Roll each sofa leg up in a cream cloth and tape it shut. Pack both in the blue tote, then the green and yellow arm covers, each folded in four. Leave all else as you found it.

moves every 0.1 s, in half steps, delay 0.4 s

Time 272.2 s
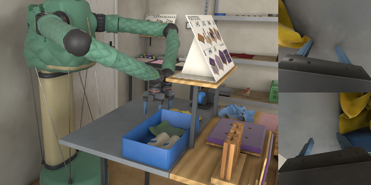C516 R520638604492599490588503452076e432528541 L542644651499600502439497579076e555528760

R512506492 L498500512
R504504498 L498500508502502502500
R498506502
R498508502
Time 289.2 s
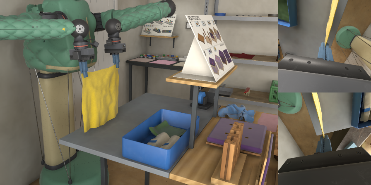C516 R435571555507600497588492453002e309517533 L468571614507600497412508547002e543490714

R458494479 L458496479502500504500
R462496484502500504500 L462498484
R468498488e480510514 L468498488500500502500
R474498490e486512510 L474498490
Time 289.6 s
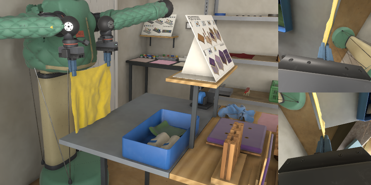C516 R424569548503600499588497453002e298518538 L457568607502600499412502547002e538490703

R486496496 L486498496500500502500
hold
hold
hold
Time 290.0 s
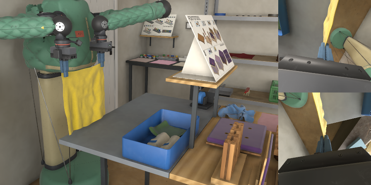C516 R417569543501600500588500453002e291520542 L449568603500600500412500547002e534491695

hold
hold
hold
hold
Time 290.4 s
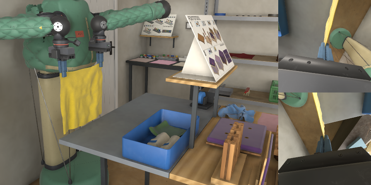C516 R416569543500600500588500453002e290521543 L448568602500600500412500547002e533492694

hold
hold
hold
hold
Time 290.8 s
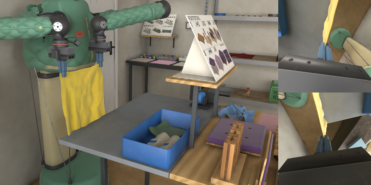C516 R415569543500600500588500453002e289521543 L448568602500600500412500547002e533492694

hold
hold
hold
hold
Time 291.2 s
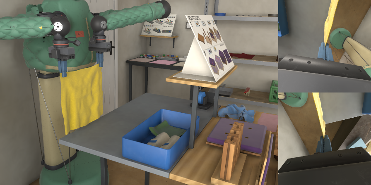C516 R416569543500600500588500453002e290521543 L448568602500600500412500547002e533492694

hold
hold
hold
hold
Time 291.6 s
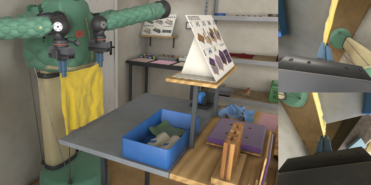C516 R416569543500600500588500453002e289521543 L448568602500600500412500547002e533492694

hold
hold
hold
hold
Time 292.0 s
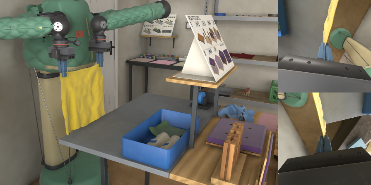C516 R416569543500600500588500453002e289521543 L448568602500600500412500547002e533492694

hold
hold
hold
hold
hold
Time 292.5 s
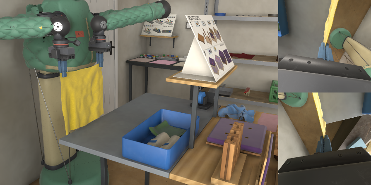C516 R416569543500600500588500453002e289521543 L448568602500600500412500547002e533492694

R498498504 L498498504
R494504506 L494504506
R488510508 L488510508
R486514510 L486516510
R488520508 L488520510
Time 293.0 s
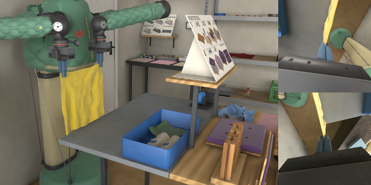C516 R416569543500600500588500453002e289521543 L448568602500600500412500547002e533492694

R496522504 L496522506
R506520500 L506520500
R518518494500500502500 L520520492500500502500
R528518488502500504500 L530520486502500504500
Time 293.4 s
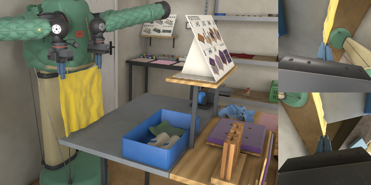C516 R413572544500600500588500453002e287521545 L446572603500600500412500547002e533493693

R538520482504500506500 L538522482504500506500
R544524479504500508500 L544526479504500506500e508532504
R550530475502500506500 L548530477502500506500e506534502
R552536473502500504500 L552536475502500506500e506538502
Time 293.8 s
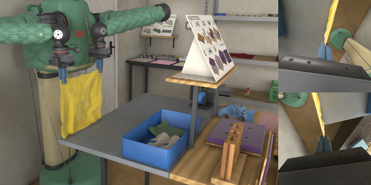C516 R416577543499600500588501453002e289521544 L449577602499600500412499547002e533497693

R552540475502500504500 L554540473
R554542475 L554544475502500502500
R552546475500500502500 L550548477502500504500
R548548477502500504500 L548548477
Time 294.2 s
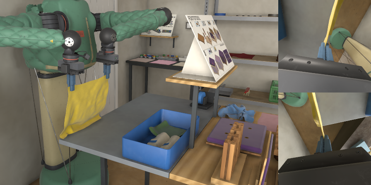C516 R426584537494600503588507453002e302518536 L459584597494600503412493547002e535503695

R544546479e572498473 L546548479500500502500
R540544481e562496479 L540546481
R532540484498500498500 L532544484498500498500
R526538488496500496500 L526538488496500496500
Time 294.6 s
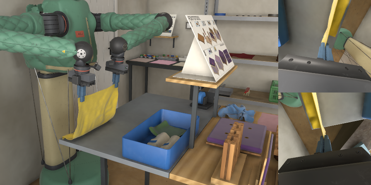C516 R438595531492600505588510453002e316518530 L471595590491599505412489547002e537510695

R518530490496500494500 L518530492496500496500
R512524494 L514524494498500496500
R506512500498500498500 L506512498
R502502502 L502502502
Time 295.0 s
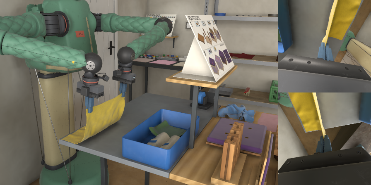C516 R447605526491599505588510453002e328518526 L479605586491599505412490547002e536518695

hold
hold
hold
hold
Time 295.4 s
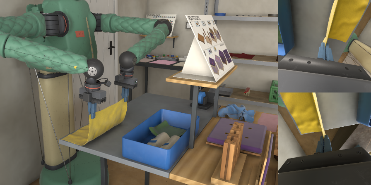C516 R449610525494600503588507453002e331519526 L482610584493600504412492547002e536520694

hold
R490502508496500492500 L490504508496500492500
R480508514492500486500 L480508514492500486500
R466506520490500482500 L468506520490500482500
R460502523490500480500 L460502523488500480500
R454504527488500478500 L454504525488500478500
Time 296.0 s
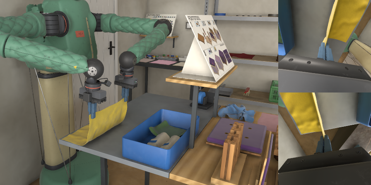C516 R449610525494600503588506453002e331519526 L482610584494600503412493547002e536520694

R456510527486500476500 L456510525488500476500
R456518525486500474500 L456518527486500474500
R456524525486500472500 L456524527484500472500
R456530525484500472500 L458530525484500472500
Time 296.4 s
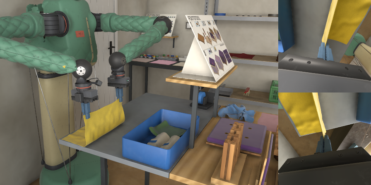C516 R442612529508600495588490453002e318519529 L474612588508600495412509547002e535516692

R458536523484500472500 L460536523484500472500
R464540522484500472500e456504527 L464540522486498472500
R468542520486500474500e468506522 L466544522486500474500e453522441
R472544520486500476500e480506516 L472546520486500476500e457540453
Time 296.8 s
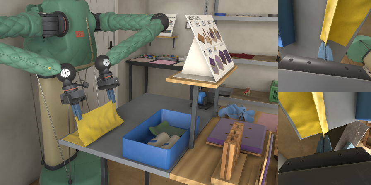C516 R432617534528595485584469455002e301520537 L465617593527595485416531545002e530512686

R474544516486500476500e494502506 L476544516486500476500e468572468
R480542514488500478500e500504500 L480542514488500478500e470578474
R484540512488500480500e506506496 L484540512488500478500e472574478
R490528508490500482500e514502490 L488530508490500482500e478570488
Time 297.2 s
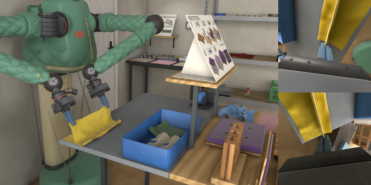C516 R425626538546585475575448460002e289520544 L457626598546585475425552540002e522514675

R492524508492500486500e520498486 L492524508492500488500e482556492
R494514506e520496484 L496516506496500492500
R496506504 L498510504
R498502502 L498502502
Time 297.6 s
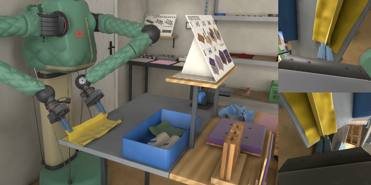C516 R421636540559574468565433465002e287521545 L453636600559574468434567535002e516528670

hold
hold
hold
hold
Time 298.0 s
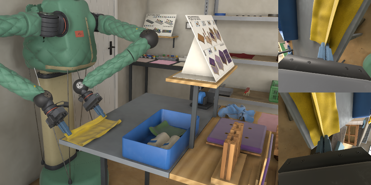C516 R419640541562571466562430466002e289520544 L452640600562571467438571533002e514536668

R494498504496500494500 L494500506496500496500
R488502508494500490500 L488502508494500490500
R484502510494500490500e504498496 L484500510494500488500
R486498508494500490500e510496494 L486498510496500492500
R492498508e508498494 L492498506498500496500
hold
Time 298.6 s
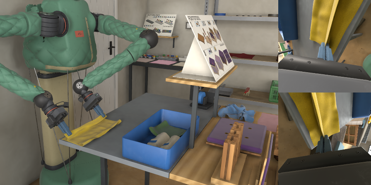C516 R419640541563570466561428467002e289520544 L452640600563570466438571533002e513536668

hold
hold
R500496502500500500511 L500498504498500500511
R498494502 L498496504
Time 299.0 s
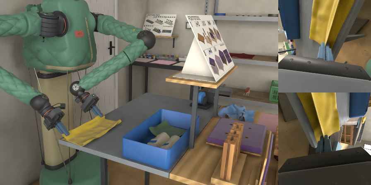C516 R416640542567564463556423470002e289519544 L449640602567565464443576531002e510537665

R498492502500500500514 L498492504500500498514
R498492504 L496492504
R496492506e508496494 L496494504
R490494508e502492496 L490496506
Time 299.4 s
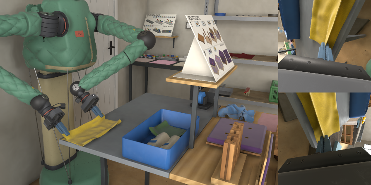C516 R417640542567564463557423469002e289519544 L449640602567565464443576530002e510537665

R484494512 L484496510
R476494516500500502500 L476494516500500502500
R470492518502500504503 L470490520502500504503
R468488520502500504500 L466488522504500506500
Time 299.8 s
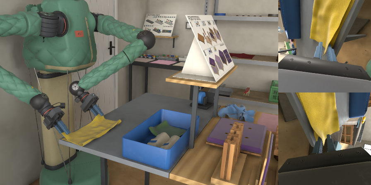C516 R416640542567564464557423469016e288519544 L449640602568564464443577530016e509537665

R470484520504500506500 L468484520504500508500
R474478518506498510500 L474478516504500510500
R482474512506500510500 L484476512506500510500
R492482508504500506500 L492482506
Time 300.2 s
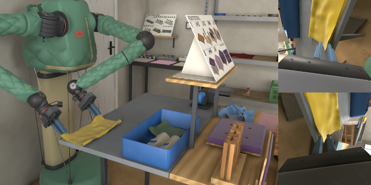C516 R411639545566566464558425469016e285516547 L444639605566566464442575531017e508538664

hold
R498498502
hold
R498496502 L500496504
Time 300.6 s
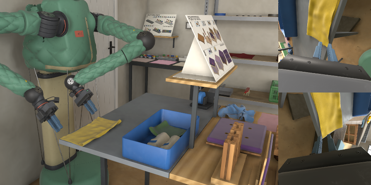C516 R406635548562571467562429466019e279512551 L438635608562571467437570534019e510538665

R498492500504504502500 L504494512500500502500
R498490498510508504500 L510492518502500504504
R500488498514512504500 L514490522502500504500
R498488496516512504500 L516488524502500504506
